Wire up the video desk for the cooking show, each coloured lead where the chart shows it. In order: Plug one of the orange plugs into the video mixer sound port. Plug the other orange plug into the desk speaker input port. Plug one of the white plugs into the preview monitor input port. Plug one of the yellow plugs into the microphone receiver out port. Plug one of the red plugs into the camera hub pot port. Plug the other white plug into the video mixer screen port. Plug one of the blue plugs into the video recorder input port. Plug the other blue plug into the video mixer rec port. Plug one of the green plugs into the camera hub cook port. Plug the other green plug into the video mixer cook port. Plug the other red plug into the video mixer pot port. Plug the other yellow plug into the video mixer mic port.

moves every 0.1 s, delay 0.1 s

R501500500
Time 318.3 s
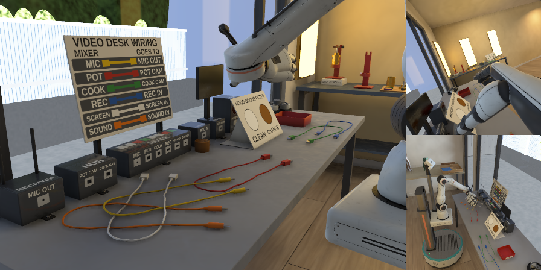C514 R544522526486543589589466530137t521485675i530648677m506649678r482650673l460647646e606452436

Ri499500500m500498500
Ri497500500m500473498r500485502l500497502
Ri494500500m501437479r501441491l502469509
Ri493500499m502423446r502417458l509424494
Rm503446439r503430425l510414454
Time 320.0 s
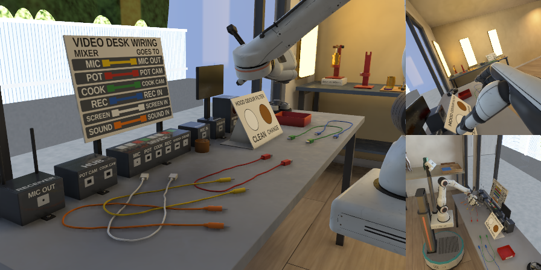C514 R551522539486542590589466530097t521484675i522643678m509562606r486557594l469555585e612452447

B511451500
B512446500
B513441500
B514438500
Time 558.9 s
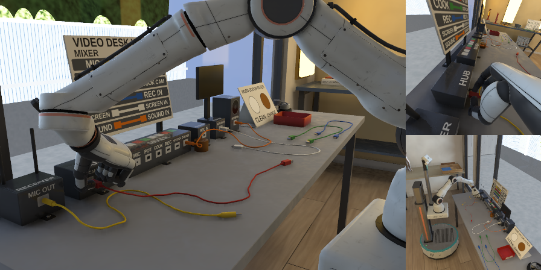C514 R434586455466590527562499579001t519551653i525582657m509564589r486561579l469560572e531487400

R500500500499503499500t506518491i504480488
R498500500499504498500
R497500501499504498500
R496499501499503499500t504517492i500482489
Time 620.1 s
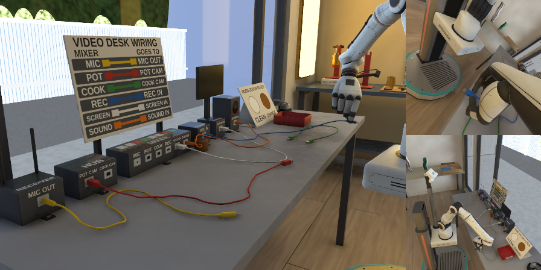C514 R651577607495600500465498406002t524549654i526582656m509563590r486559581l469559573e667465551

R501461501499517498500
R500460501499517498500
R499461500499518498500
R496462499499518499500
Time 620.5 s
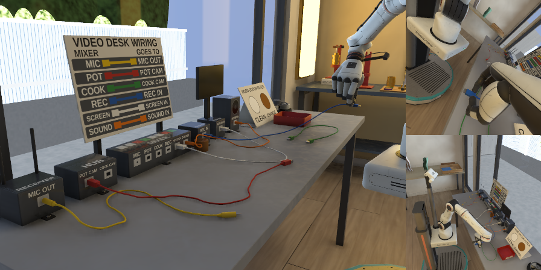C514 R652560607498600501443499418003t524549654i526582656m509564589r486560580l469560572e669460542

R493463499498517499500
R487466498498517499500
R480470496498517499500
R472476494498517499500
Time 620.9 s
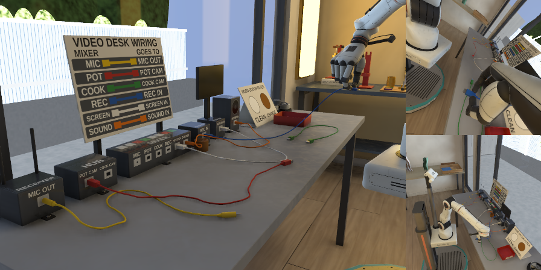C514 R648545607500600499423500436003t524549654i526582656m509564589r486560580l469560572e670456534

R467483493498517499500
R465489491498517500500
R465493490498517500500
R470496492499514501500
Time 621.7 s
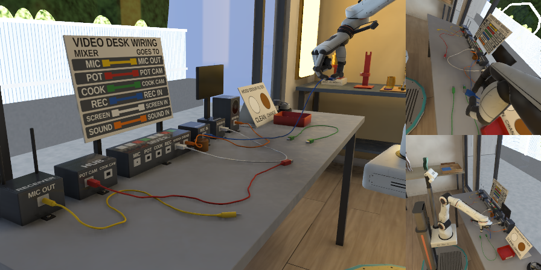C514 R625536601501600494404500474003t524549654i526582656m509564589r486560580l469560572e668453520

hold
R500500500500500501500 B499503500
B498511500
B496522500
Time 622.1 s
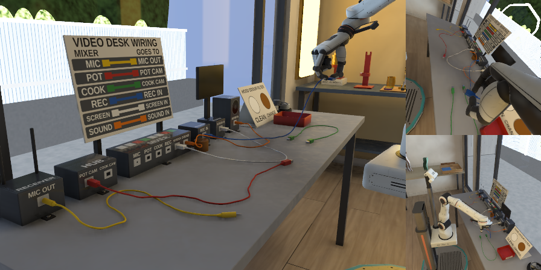C514 R624536601500600494404499474003t524549654i526582656m509564589r486560580l469560572e667453520

B494534500
B492544501
R500499498 B490552501
B489557500
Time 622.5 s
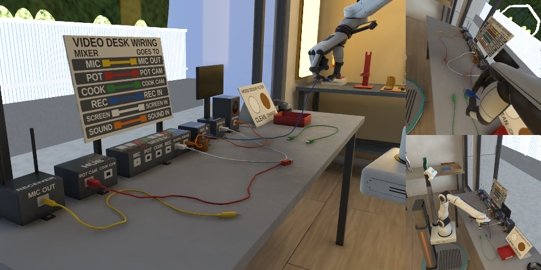C514 R617536589500600494404498473003t524549654i526582656m509564589r486560580l469560572e660453508

B489561500
B488564501
B488563501
B489559501
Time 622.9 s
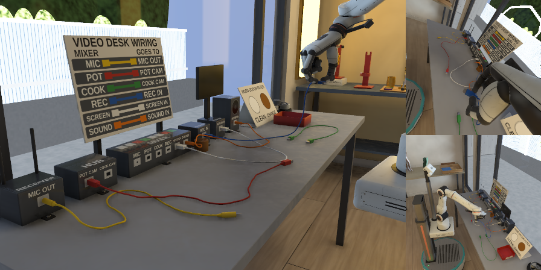C514 R603536566500600494404498473003t524549654i526582656m509564589r486560580l469560572e646453485

B490554500
B491548500
B493538500
B495527501
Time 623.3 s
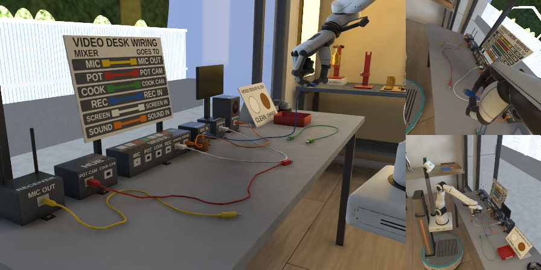C514 R590536545500600494404499473003t524549654i526582656m509564589r486560580l469560572e633453464

B497515501
hold
hold
hold
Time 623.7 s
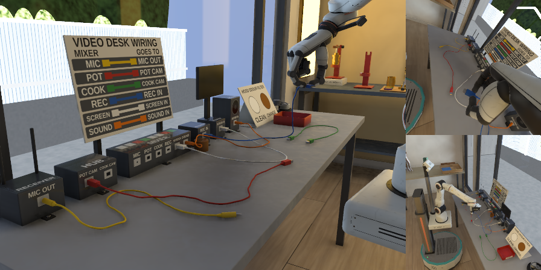C514 R585536538500600494404499473003t524549654i526582656m509564589r486560580l469560572e629453457

hold
Rt503519490i503482491r500501499
hold
hold
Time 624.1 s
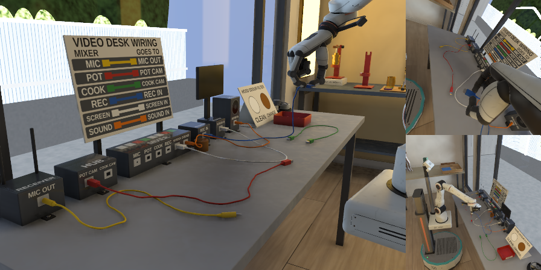C514 R586536538500600494404498473003t524549654i526582656m509564589r486560580l469560572e629453458

hold
R486501494
R472502488500502500500
R466503486499508499500
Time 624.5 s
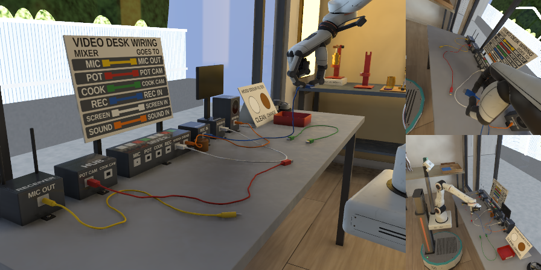C514 R583536538500600494404498473003t524549654i526581657m509564589r486561579l469560572e629453457

R466502487499515500500
R467503487498518501500
R467503486498518502500
R467504486498518502500
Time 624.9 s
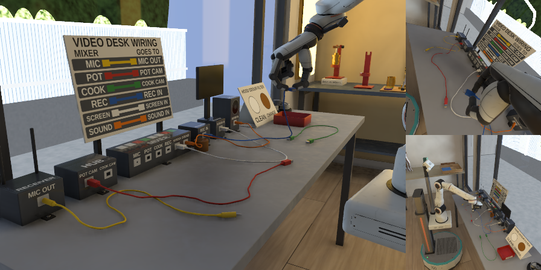C514 R569538532500600491400499491003t524549654i526581657m509564589r486561579l469560572e628452451

R467505486498518503500
R467507486498519503500
R468510486498519503500
R469512486498518504500
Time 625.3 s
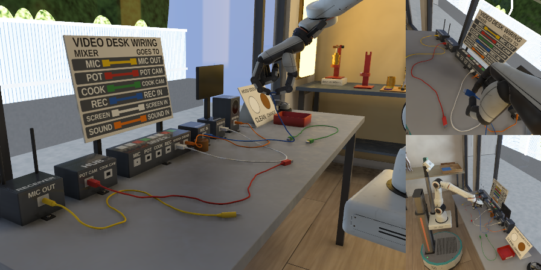C514 R554541526495599487402497519003t524549654i526581657m509564589r486561579l469560572e630451444

R470513485498518505500
R470515485498519505500
R471516485498518506500
R470517485498517507500
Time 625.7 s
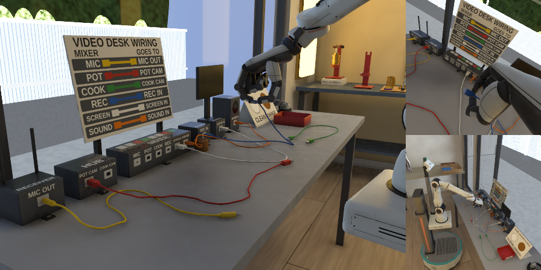C514 R540547520486598485411494545003t524549654i526581657m509564589r486561579l469560572e632451440

R472517486498517508500
R475516487500516509500
R480513489502515508500
R486509491504513505500
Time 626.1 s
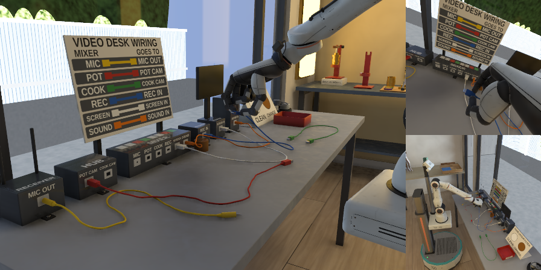C514 R526555515472595486425488565003t524549654i526581657m509564589r486561579l469560572e633451439

R490506493504511503500
R494504495504508501500
R496502497503505501500
R497499498502503501500
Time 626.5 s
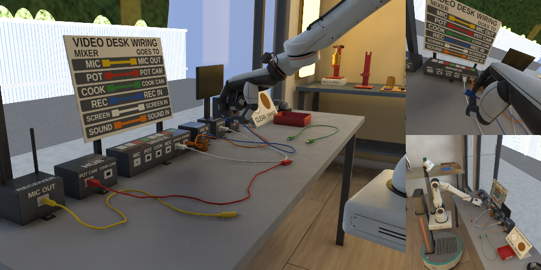C514 R521559512466594496438481576003t524549654i526581657m509564589r486561579l469560572e634451439

hold
hold
hold
hold
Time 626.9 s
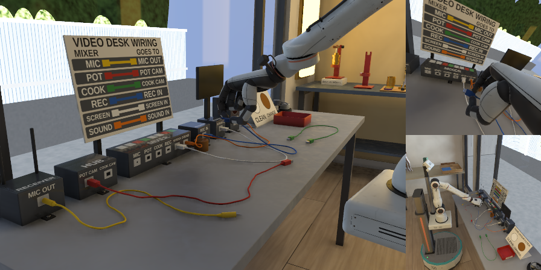C514 R520559512465594499440479577003t524549654i526581657m509564589r486561579l469560572e635451439

R493504498
R486508495
R483510493500503500500
R485509493499507501500
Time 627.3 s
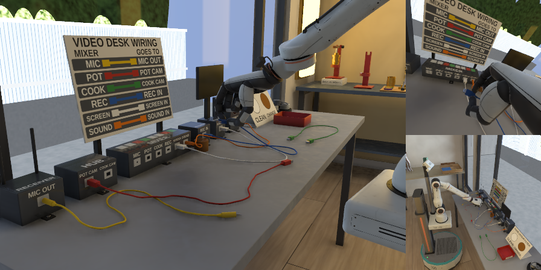C514 R517560511466594498440480577003t524549654i526581657m509564589r486561579l469560572e632451441

R485509493499511501500
R486508495499514501500
R487508497498516501500
R487508499497517500500
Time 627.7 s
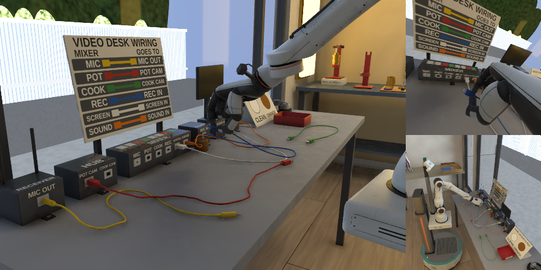C514 R510565509465594502453480586003t524549654i526581657m509564589r486561579l469560572e625451444

R487509500497517499500
R488509501497517499500
R488509502496517499500
R488509504496516499500
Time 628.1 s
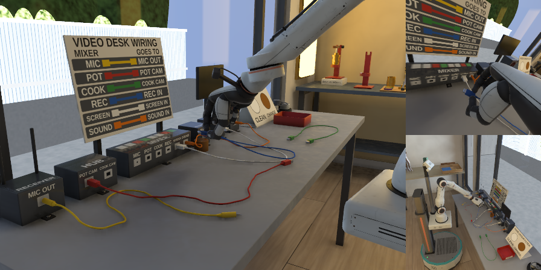C514 R505569509466594506477485596003t524549654i526581657m509564589r486561579l469560572e615453447

R488509506496516499500
R490508507496516500500
R490508507495516500500
R490508507495516500500
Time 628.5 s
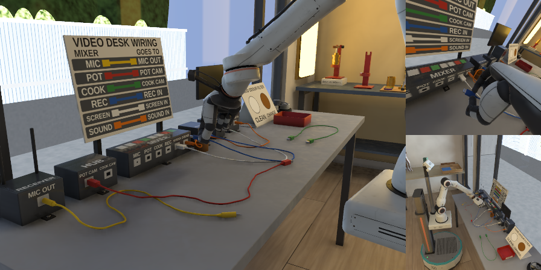C514 R499573511469595508502492600003t524549654i526581657m509564589r486561579l469560572e603456450

R489510507496516500500
R489512508497514501500
R489513508498510501500
R490513508499505500500
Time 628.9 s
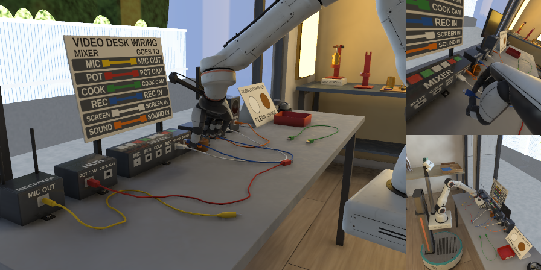C514 R494578515471595509525499597003t524549654i526581657m509564589r486561579l469560572e591461453

R492511506
R497505503
hold
R501498500500500501500
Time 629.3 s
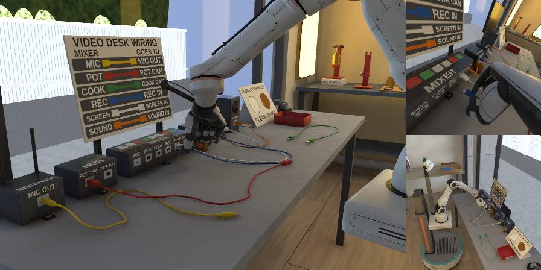C514 R491582517471595509530500595003t524549654i526581657m509564589r486561579l469560572e585465455

hold
R500500501500501500500
R498500502500504498500
R495501502500507495500
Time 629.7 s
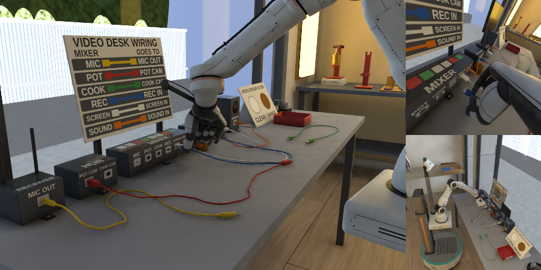C514 R491582517471595509531500595003t524549654i526581657m509564589r486561579l469560572e585465455

R492502502499509493500
R490504502499511493500
R490504503499512493500
R490503503499511492500
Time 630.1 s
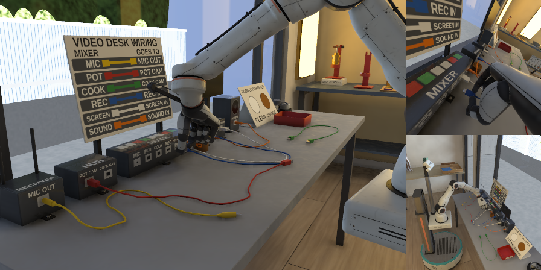C514 R487583518481598511543498590003t524549654i526581657m509564589r486561579l469560572e576472456

R491502504499510493500
R492502504500508495500
R493501504500505497500
R495500503500503498500
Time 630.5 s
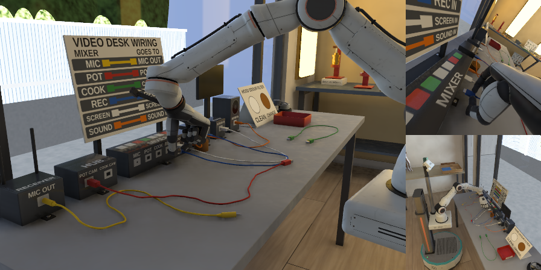C514 R484585520493599512556494583003t524549654i526581657m509564589r486561579l469560572e565483459

R498500502
hold
hold
hold
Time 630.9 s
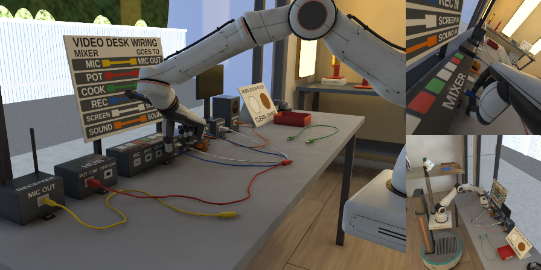C514 R482585521495599512558493581003t524549654i526581657m509564589r486561579l469560572e562487459

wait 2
R502498501
hold
R501498501
hold
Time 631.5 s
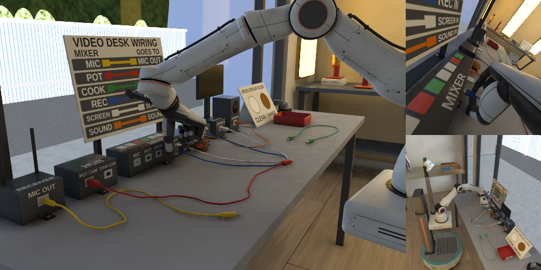C514 R482585521495599512558493581003t524549654i526581657m509564589r486561579l469560572e562487459

hold
R500499501
R498499502
R498499502
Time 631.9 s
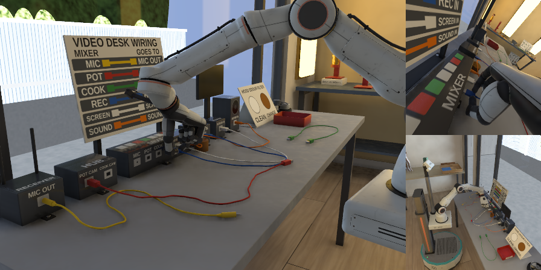C514 R482585521495599512558493581003t524549654i526581657m509564589r486561579l469560572e562487459

R499499501
R499499501
R499499502t504520490
R499499502
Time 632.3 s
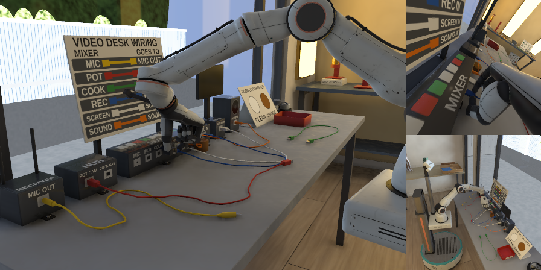C514 R481585522495599512558493581003t524549654i526581657m509564589r486561579l469560572e561488460

R498499502
hold
hold
hold
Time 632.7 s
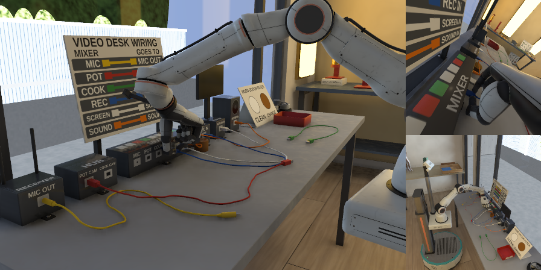C514 R480585522495599512558493581002t524549654i526582657m509564589r486561579l469560572e561489460

R498498502
R497498502
hold
hold
hold
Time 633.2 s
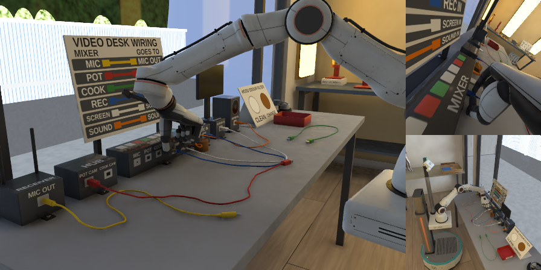C514 R480585523495599512558493581002t524549654i526582657m509564589r486561579l469560572e560489460

R498499502
R497499503
R496499503
R496499503
R495499503
R495499503
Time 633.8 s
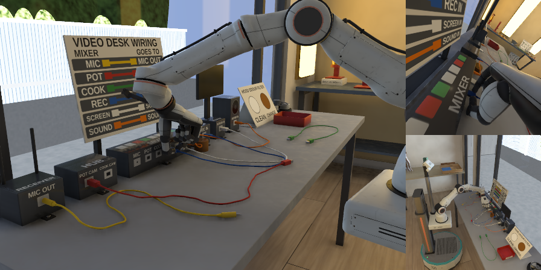C514 R479585523495599512558493581002t523550654i525582657m509564589r486561579l469560572e560490460

R496499503499500500500
R496499503
R495499503
R494499503t504518491i504481488
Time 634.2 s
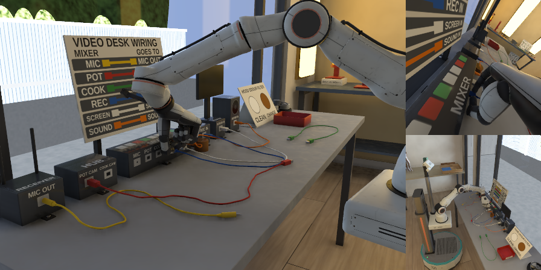C514 R478585524495599512559493581002t523550654i525582657m509564589r486561579l469560572e559491461

R494499504
R494499503
hold
hold
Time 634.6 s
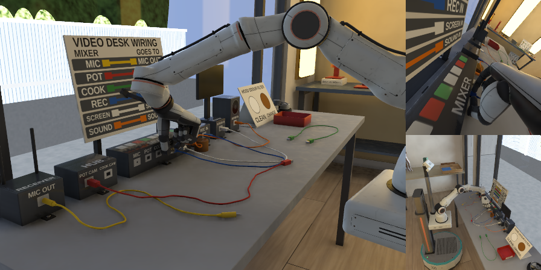C514 R478585524495599512559493580002t521550654i527582657m509564589r486561579l469560572e559492461

R498499501
R501499499
R503499498
R504499497
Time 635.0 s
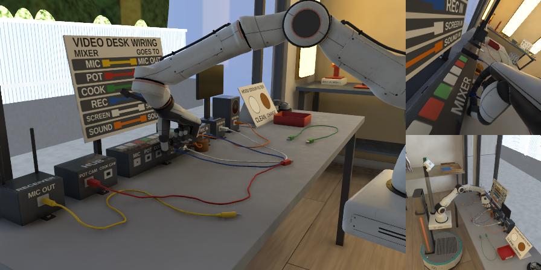C514 R478585524495599512559493581002t522550654i528582657m509564589r486561579l469560572e559491461

hold
hold
hold
R502499498t501509496i500490495
Rt499500500i500499500
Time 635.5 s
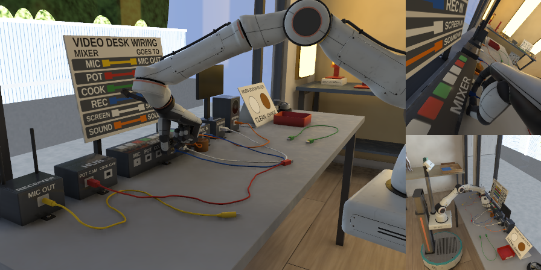C514 R479585523495599512558493581002t523550654i528582657m509564589r486561579l469560572e560490461

R501499498t500499500i500501500
Rt500498500i501502500
R501499498i500502499
Rt500497499i500502499
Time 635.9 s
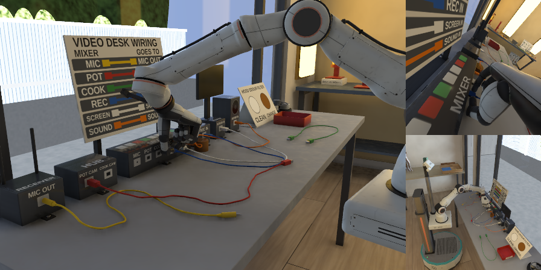C514 R479585523495599512558493581005t523548654i528584658m509564589r486561579l469560572e560490461

Rt501496500i499506499m500499506r500500504l501498505
Ri498506499m500499508r500498505l500498504
R501499500i498504500m500500508r500497510l501497508
Ri498500500m500500508l500499505
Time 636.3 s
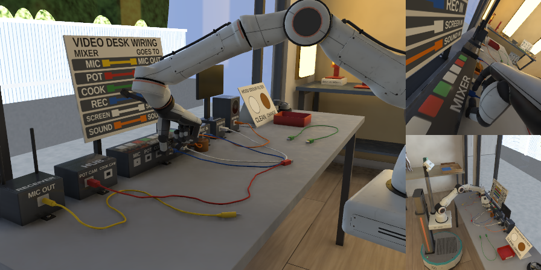C514 R478585523495599512558493581011t524544654i527590656m509563595r486560583l469558575e560490460

R502497500t500499500i499500500m500499507r500500505l500501504
R506490498m500499506r500500503l501500502
R512481495500499500500m500500503r500500503l501500502
R521477494500496501500
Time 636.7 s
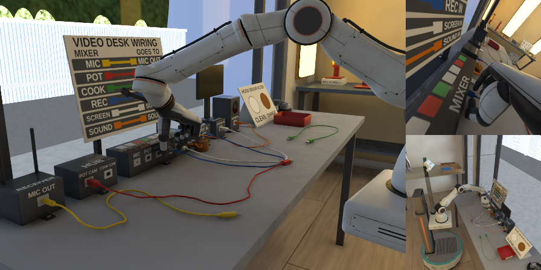C514 R479584522495599512558493581013t524543654i525591656m509562604r486558590l469557581e561489460

R529478496501493502500m500500501r500499502l500499502
R535483499501491502500
R537489500501490501500
R539494501501490501500l501500501
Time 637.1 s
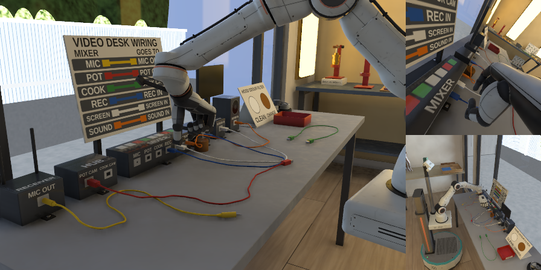C514 R490575521491599512550494586013t524543654i525591656m509562605r486557593l469556583e574474457

R542497502501490502500
R545498506501489502500l501500501
R547498511501487503500
R547498517501487503500
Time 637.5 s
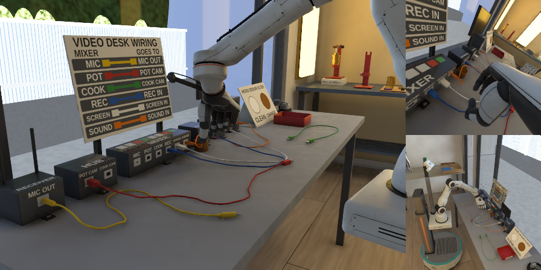C514 R508574522486598512535493593013t524543654i525591656m509562605r486557594l470556584e592461454

R546499521501487503500
R541499526501488503500
R537499529501488503500
R532499531501489502500
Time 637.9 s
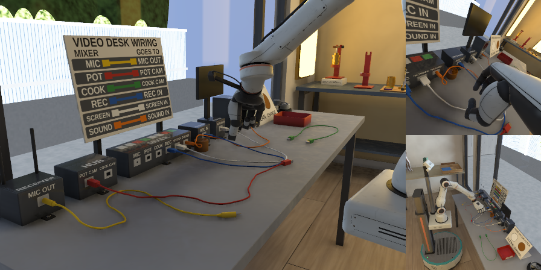C514 R526575530479597510515494599013t524543654i525591656m509562605r486557594l470556585e611454452

R530499532501489503500
R529499532501489503500
R529498531502490503500
R528498531502490503500
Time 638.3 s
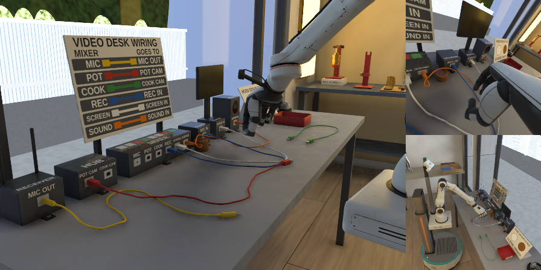C514 R539575543473596505497494600013t524543654i525591656m509562605r486557594l470556585e620453452

R527498531501490503500
R526498530500491503500
R525497529500491503500
R526496530499490502500
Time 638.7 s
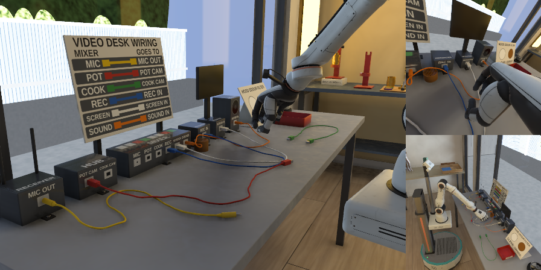C514 R550575556468595501481492598013t524543654i525591656m509562605r486557594l470556585e622453457

R528497532498490501500
R530499534498489501500
R531499535498488502500
R532499536498488502500
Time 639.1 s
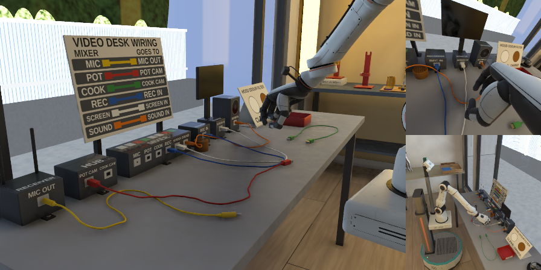C514 R562575569467594493465495594013t524543654i525591656m509562605r486557594l470556585e623455467

R533500536498488502500
R532500535498487502500
R532500535498487502500
R532500535497487501500
